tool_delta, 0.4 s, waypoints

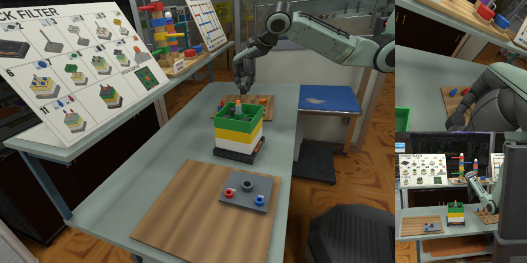R 144 289 808, -5 100 -2, -50 -1 87, 11, tips 20 35 149, 21 77 150, 8 54 76, -13 51 67. Base. Camera 494, -6 50 86, 99 12 0

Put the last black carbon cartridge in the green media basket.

R551411485501496525489t501507499i501493498m500499500r500499501 B500500500
